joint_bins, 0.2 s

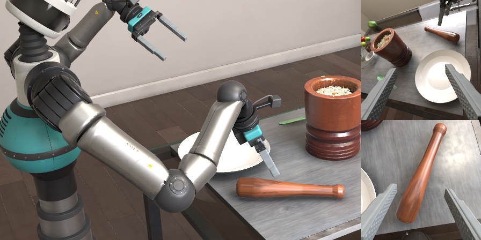R joints 37 38 -26 107 -139 96 49, 494 -219 126, 45 4 -89, -26 -95 -17, 80. L joints 36 58 -4 118 -82 78 -42, 419 172 330, 47 -70 -54, -88 -29 -38, 80. Torso joints 203. Camera -196 -1341 878, 34 83 -43, 91 -41 -7

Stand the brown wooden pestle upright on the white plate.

144 117 113 100 124 134 147 255 127 128 128 128 128 128 128 255 129
